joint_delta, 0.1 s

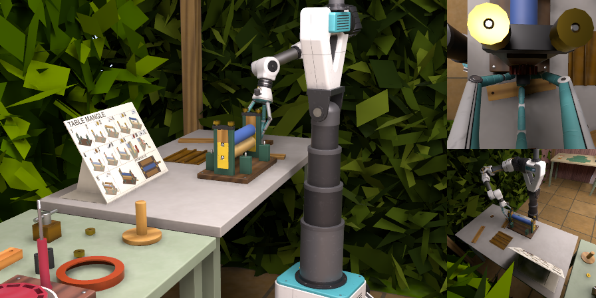R joints 70 59 -98 120 -102 57 -100, 346 -101 91, 0 33 -94, 94 -31 -11, 34, tips 0 -23 199, 20 12 199, -20 12 199. Torso joints 459. Base. Camera -894 2007 634, 54 -81 -24, -83 -55 -1

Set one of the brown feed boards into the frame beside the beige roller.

R501507500499505499490508t500493500i506503500m494503500 B500500500
